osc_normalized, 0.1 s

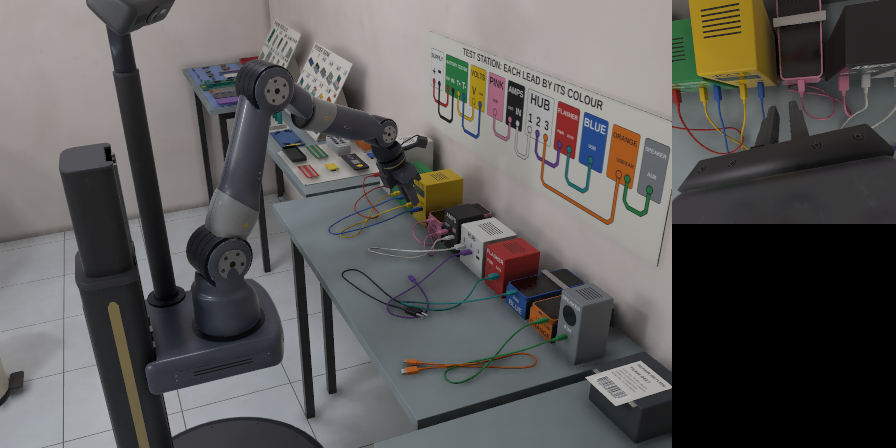R 577 153 908, 42 10 -90, 22 -97 0, 17. Base. Camera -89 -1303 1638, 27 85 -45, 95 -32 -4

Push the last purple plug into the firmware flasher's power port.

[-0.049, -0.099, -0.004, 0.008, 0.001, 0.173, 0.64, 0.000, 0.000, 0.000]
